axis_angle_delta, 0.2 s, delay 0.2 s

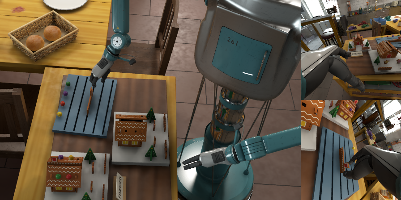R 284 -523 121, -9 -18 -98, 96 -28 -4, 15, tips 15 25 125, 15 69 126, 6 43 74. L 499 45 242, -30 -40 -87, -79 61 -1, 96, tips 15 12 123, 21 -106 124, 4 -106 125. Base. Camera 1497 279 1624, -61 -28 -74, -49 87 8

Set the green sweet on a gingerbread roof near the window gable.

right position: 1.1 -9.1 -1.8; rotation: -0.27 0.05 -0.96 19.5; gripper: 1.5; thumb: 0.0 0.0 0.0; index: 0.0 0.0 0.0; middle: 0.0 0.0 0.0
left position: 0.0 0.0 0.0
base: 0.0 0.0 0.0
